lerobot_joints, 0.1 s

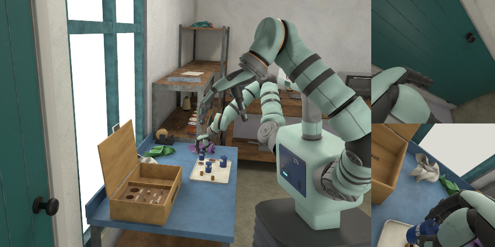R joints 46 138 -72 136 67 -47 111, 302 -530 158, -1 -1 -100, 64 -77 0, 20, tips 13 22 104, 18 54 105, 3 55 105. L joints 140 79 -78 81 145 -126 78, 466 289 568, 0 0 -100, -100 0 0, 81, tips 13 10 103, 18 -89 104, 3 -90 105. Torso joints 222. Base. Camera 683 955 758, -19 -94 -28, -98 19 3
{"right_j1.pos": 45.6, "right_j2.pos": 137.9, "right_j3.pos": -71.8, "right_j4.pos": 135.8, "right_j5.pos": 66.5, "right_j6.pos": -46.9, "right_j7.pos": 111.4, "right_grip.pos": 25, "right_thumb_x.pos": 13.0, "right_thumb_y.pos": 21.9, "right_thumb_z.pos": 104.2, "right_index_x.pos": 18.3, "right_index_y.pos": 54.4, "right_index_z.pos": 104.7, "right_middle_x.pos": 3.3, "right_middle_y.pos": 54.8, "right_middle_z.pos": 105.0, "left_j1.pos": 140.3, "left_j2.pos": 79.4, "left_j3.pos": -78.1, "left_j4.pos": 80.5, "left_j5.pos": 144.9, "left_j6.pos": -125.7, "left_j7.pos": 77.8, "left_grip.pos": 100, "left_thumb_x.pos": 12.7, "left_thumb_y.pos": 10.3, "left_thumb_z.pos": 103.3, "left_index_x.pos": 17.8, "left_index_y.pos": -89.0, "left_index_z.pos": 104.3, "left_middle_x.pos": 3.5, "left_middle_y.pos": -89.5, "left_middle_z.pos": 105.3, "t1.pos": 221.6, "forward.pos": 0.0, "left.pos": 0.0, "turn_left.pos": 0.0}

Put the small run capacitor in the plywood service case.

{"right_j1.pos": 45.2, "right_j2.pos": 133.3, "right_j3.pos": -65.2, "right_j4.pos": 133.6, "right_j5.pos": 71.0, "right_j6.pos": -48.0, "right_j7.pos": 103.9, "right_grip.pos": 7, "right_thumb_x.pos": 14.0, "right_thumb_y.pos": 36.7, "right_thumb_z.pos": 100.3, "right_index_x.pos": 17.6, "right_index_y.pos": 45.9, "right_index_z.pos": 101.9, "right_middle_x.pos": 3.6, "right_middle_y.pos": 49.0, "right_middle_z.pos": 103.1, "left_j1.pos": 140.3, "left_j2.pos": 79.4, "left_j3.pos": -78.1, "left_j4.pos": 80.5, "left_j5.pos": 144.9, "left_j6.pos": -125.7, "left_j7.pos": 77.8, "left_grip.pos": 100, "left_thumb_x.pos": 12.7, "left_thumb_y.pos": 10.3, "left_thumb_z.pos": 103.3, "left_index_x.pos": 17.8, "left_index_y.pos": -89.0, "left_index_z.pos": 104.3, "left_middle_x.pos": 3.5, "left_middle_y.pos": -89.5, "left_middle_z.pos": 105.3, "t1.pos": 221.6, "forward.pos": 0.0, "left.pos": 0.0, "turn_left.pos": 0.0}
